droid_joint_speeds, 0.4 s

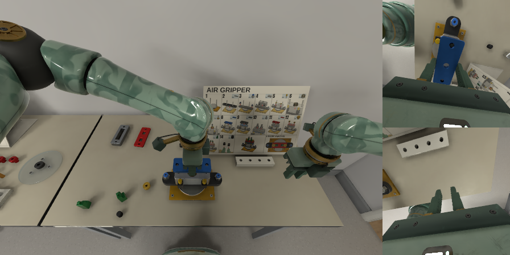R joints 88 75 -102 130 104 -92 83, 339 -321 142, 0 0 -100, 1 -100 0, 23. L joints 108 8 -115 108 117 -77 27, 362 -3 166, 0 1 -100, 100 0 0, 47. Torso joints 379. Base. Head 0 48. Camera 131 0 594, 67 0 -74, 0 -100 0

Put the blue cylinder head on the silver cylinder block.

[0.00, 0.00, 0.00, 0.00, 0.00, 0.00, 0.00, 0.80, -0.04, 0.00, -0.02, -0.01, -0.06, 0.02, 0.00, 0.66, 0.000, 0.000, 0.000, 0.000, 0.00, 0.00]
